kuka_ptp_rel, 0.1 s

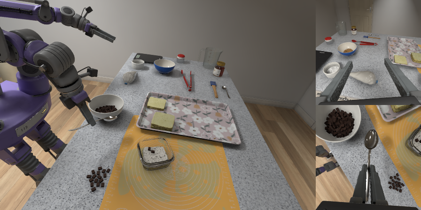R joints 9 0 100 13 73 112, 443 -201 107, 21 17 -96, 82 -57 8, 7. L joints 37 -41 91 61 32 124, 355 322 245, 91 13 -38, 19 -97 12, 80. Torso joints 292. Camera 681 -647 523, -3 82 -57, 99 11 10

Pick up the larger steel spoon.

R: PTP_REL {A1 -2.42, A2 0.79, A3 -2.30, A4 -3.33, A5 1.08, A6 0.61}
R: GRIP(0.3)
